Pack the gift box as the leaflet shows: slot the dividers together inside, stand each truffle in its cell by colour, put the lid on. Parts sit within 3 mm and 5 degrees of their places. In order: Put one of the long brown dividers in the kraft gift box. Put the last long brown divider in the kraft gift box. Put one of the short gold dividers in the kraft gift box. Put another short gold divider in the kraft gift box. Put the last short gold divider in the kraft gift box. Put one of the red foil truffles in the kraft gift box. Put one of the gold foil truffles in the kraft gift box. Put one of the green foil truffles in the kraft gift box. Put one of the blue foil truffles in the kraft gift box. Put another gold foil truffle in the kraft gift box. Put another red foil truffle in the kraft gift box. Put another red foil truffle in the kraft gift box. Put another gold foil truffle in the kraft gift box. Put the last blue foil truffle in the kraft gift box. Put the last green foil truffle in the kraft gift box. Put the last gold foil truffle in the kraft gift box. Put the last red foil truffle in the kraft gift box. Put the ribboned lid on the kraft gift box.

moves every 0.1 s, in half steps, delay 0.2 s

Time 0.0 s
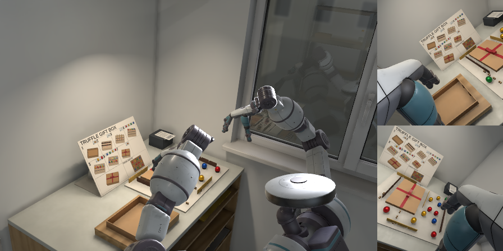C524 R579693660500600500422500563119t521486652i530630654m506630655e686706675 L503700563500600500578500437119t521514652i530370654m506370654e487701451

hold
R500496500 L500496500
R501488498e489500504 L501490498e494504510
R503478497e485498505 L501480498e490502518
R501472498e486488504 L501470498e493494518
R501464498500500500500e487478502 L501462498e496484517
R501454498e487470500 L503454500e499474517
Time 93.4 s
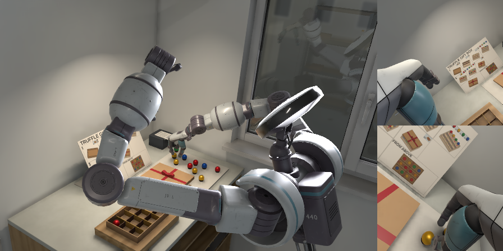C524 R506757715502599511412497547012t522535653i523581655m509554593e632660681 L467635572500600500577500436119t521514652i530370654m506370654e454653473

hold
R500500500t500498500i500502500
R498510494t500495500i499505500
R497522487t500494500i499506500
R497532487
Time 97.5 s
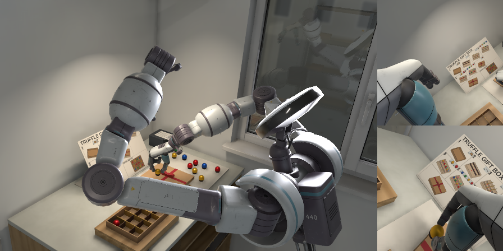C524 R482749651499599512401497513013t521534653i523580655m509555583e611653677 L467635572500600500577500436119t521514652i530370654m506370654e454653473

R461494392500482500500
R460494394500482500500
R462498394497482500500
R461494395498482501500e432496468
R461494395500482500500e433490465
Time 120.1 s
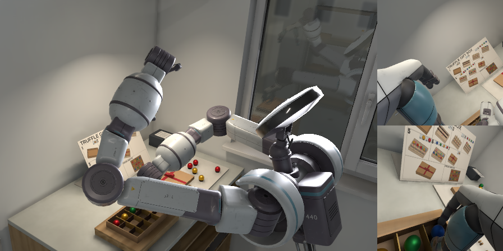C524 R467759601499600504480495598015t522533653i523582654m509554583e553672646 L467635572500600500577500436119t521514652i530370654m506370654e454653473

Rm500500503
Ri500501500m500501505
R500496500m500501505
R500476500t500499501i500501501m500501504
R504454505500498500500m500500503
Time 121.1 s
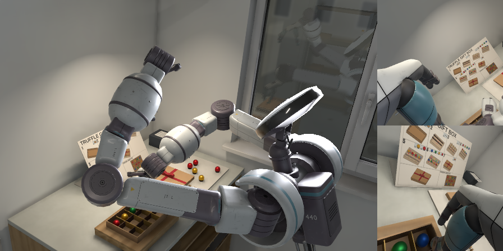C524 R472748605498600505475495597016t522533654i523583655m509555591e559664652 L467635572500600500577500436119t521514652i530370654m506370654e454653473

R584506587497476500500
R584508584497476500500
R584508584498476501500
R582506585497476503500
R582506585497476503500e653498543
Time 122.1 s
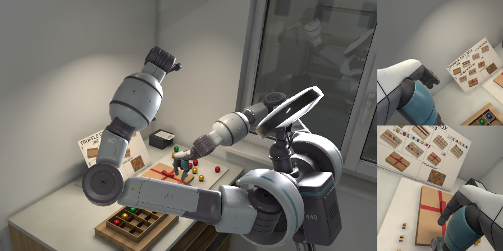C524 R514750648495600501437496577016t522533654i523583655m509554592e630661681 L467634572500600500577500436119t521514652i530370654m506370654e454653473

R581512584498478501500e638516483
R576522577498484501500e620520479
R567528569498490501500e596522478
R550530552e564518484
R533524535500498500500
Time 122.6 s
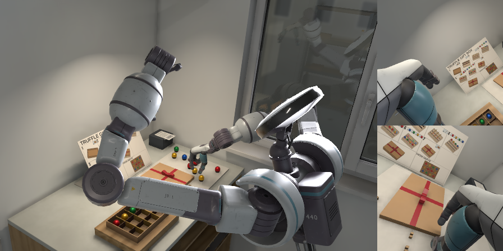C524 R535753669494600499423496564016t522533654i523583655m509554592e667665678 L467634572500600500577500436119t521514652i530370654m506370654e454653473

R514514517
hold
R500498500
hold
R500502500
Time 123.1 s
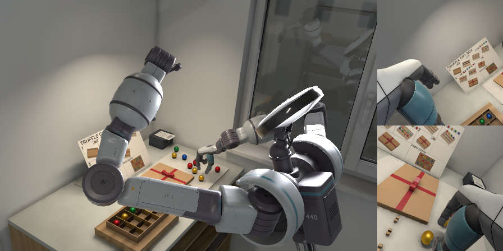C524 R543758677494600498422496562016t522533654i523583655m509554592e676668676 L467634572500600500577500436119t521514652i530370654m506370654e454653473

R496512493t500496500i499504500
R493524485
R494532487
R495536494t500499499
R499532498
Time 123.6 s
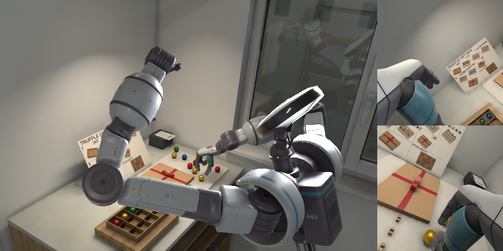C524 R543760676494600498422496562020t521530654i523586655m509554592e675669676 L467634572500600500577500436119t521514652i530370654m506370654e454653473

R500526500
R500514500
R500506500
hold
hold
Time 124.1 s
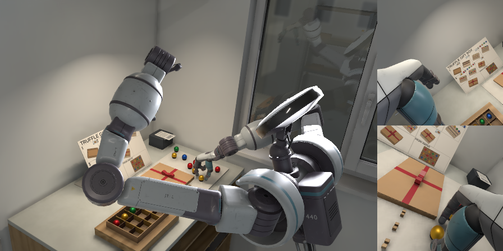C524 R542767675494600498422496562021t521529653i523587655m509554592e672671677 L467635572500600500577500436119t521514652i530370654m506370654e454653473

Rt500501500i500497499
Rt500504501i501494500
Rt500504500
Rt500504500i500496500
Rt500505500i500494500
hold
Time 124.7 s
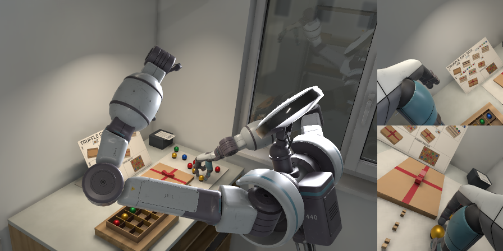C524 R542768675494600498422496562016t522532653i523582655m509554592e672671677 L467635572500600500577500436119t521514652i530370654m506370654e454653473

Rt500502499i501497499
Rt500504498i501496498m500500497
Rm500499496
Rt500507499i500494499
R500496500m500500496
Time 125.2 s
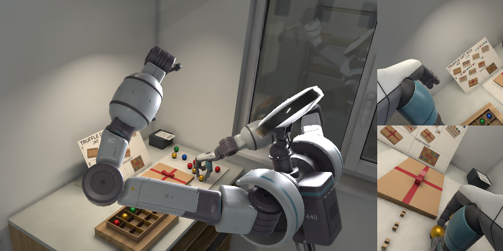C524 R542768675494600498422496562014t521533653i523580655m509554592e672671677 L467635572500600500577500436119t521514652i530370654m506370654e454653473

R500478500
R499456498t501506499m500500496e510482497
R491434486500496500500e506472498
R480426470499494498500m500501497
R461442446499488498500
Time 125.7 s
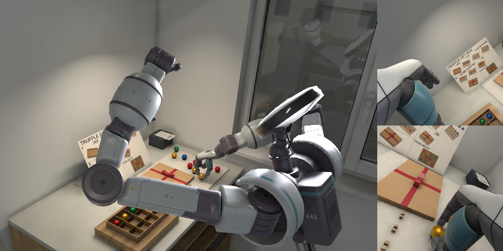C524 R542763675494600498422496562013t521534653i523580655m509554586e674670677 L467635572500600500577500436119t521514652i530370654m506370654e454653473

R445464426500484500500
R438486414500482500500e423484516
R434492409500480500500e412480515
R434494409500480500500e408482513
R435496408500480500500e408486511
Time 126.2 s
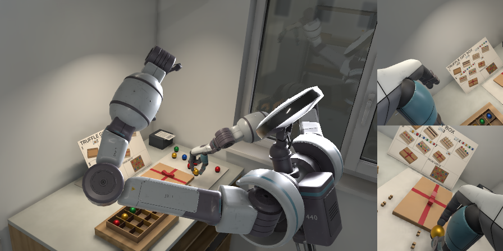C524 R532751661494600497415496553013t521534653i523580655m509555583e664664679 L467634572500600500577500436119t521514652i530370654m506370654e454653473

R437496410497480500500e403490504
R435492411498480501500e402488500
R437496410500482500500e401492498
R435494408500480500500e398492493
R435494408498480501500e399492487
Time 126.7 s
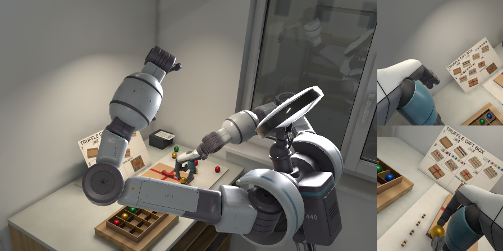C524 R514750637495600496407497537013t521534653i523580655m509555583e639660681 L467635572500600500577500436119t521514652i530370654m506370654e454653473

R435494411498480501500e401492483
R437496410498482501500e401494480
R437494410498482501500e402494474
R437494410498480501500e402494469
R435494411500480500500
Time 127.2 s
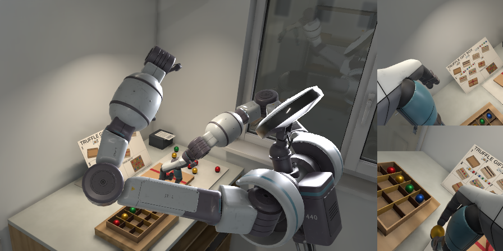C524 R497748613496600495402497521013t521534653i523580655m509555583e612658678 L467635572500600500577500436119t521514652i530370654m506370654e454653473

R437498410500480500500
R435494408500480503500
R435492411500480503500e411496454
R435494411498482501500e413492450
R437496410498482501500e413498444
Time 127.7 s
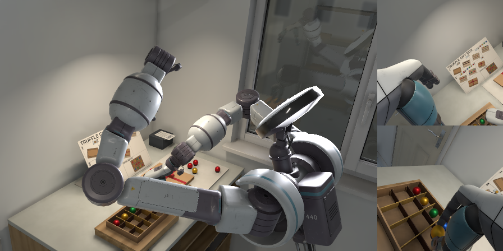C524 R480747590497600495400497503013t521534653i523580655m509555583e586657669 L467635572500600500577500436119t521514652i530370654m506370654e454653473

R438500411498484501500e422500445
R442510416498486501500
R446514425500490503500
R460520445
R474516465
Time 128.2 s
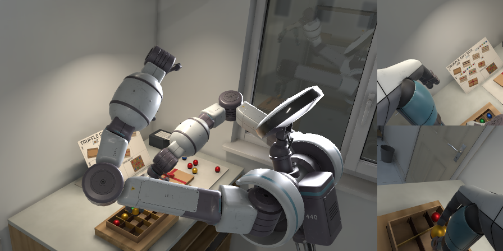C524 R463747567498600494401497487013t521534653i523580655m509555583e564655654 L467634572500600500577500436119t521514652i530370654m506370654e454652473

R487508485
hold
hold
hold
R498514501
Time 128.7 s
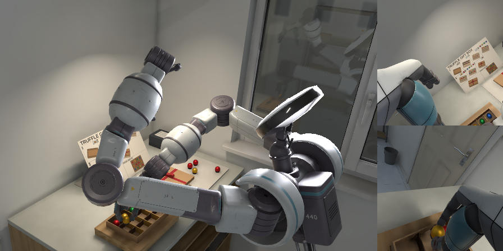C524 R457750558497600494401497485013t521534653i523580655m509555583e556659648 L467635572500600500577500436119t521514652i530370654m506370654e454653473

R497528503
R498536504
R500532503
R500526500
R500522500
